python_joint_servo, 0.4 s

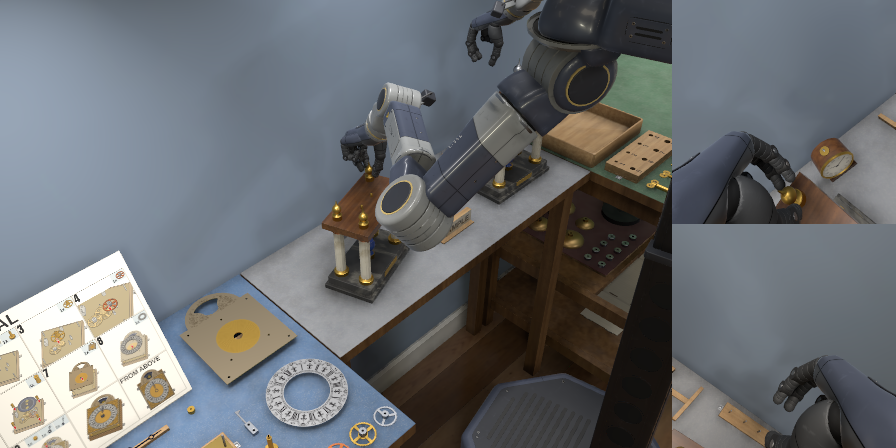R joints 75 85 -106 120 42 -62 70, 444 -281 1133, 0 -1 -100, 98 -18 1, 28, tips 15 25 125, 24 68 125, 6 68 125, -10 40 66, -21 39 59. L joints 51 51 -96 99 28 -61 40, 501 120 1039, 0 0 -100, -96 27 0, 22, tips 15 -29 124, 23 -66 126, 7 -65 125, -10 -39 65, -22 -39 59. Torso joints 795. Base. Camera -210 1108 1889, 49 -60 -63, -80 -59 -7
right.servo_j([1.306, 1.482, -1.851, 2.096, 0.727, -1.083, 1.222])
right.gripper.move(0.028)
right.move_thumb(0.015, 0.025, 0.125)
right.move_index(0.024, 0.068, 0.125)
right.move_middle(0.006, 0.068, 0.125)
right.move_ring(-0.010, 0.040, 0.066)
right.move_little(-0.021, 0.039, 0.059)
left.servo_j([0.889, 0.898, -1.680, 1.729, 0.496, -1.061, 0.700])
left.gripper.move(0.022)
left.move_thumb(0.015, -0.029, 0.124)
left.move_index(0.023, -0.066, 0.126)
left.move_middle(0.007, -0.065, 0.125)
left.move_ring(-0.010, -0.039, 0.065)
left.move_little(-0.022, -0.039, 0.059)
torso.move(0.795)
base.move(0.000, 0.000, 0.000)

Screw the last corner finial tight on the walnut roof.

right.move_thumb(0.015, 0.026, 0.125)
left.servo_j([0.581, 0.728, -1.464, 1.659, 0.091, -1.593, 1.377])
left.gripper.move(0.021)
left.move_middle(0.007, -0.064, 0.125)
left.move_ring(-0.010, -0.040, 0.066)
left.move_little(-0.021, -0.039, 0.059)
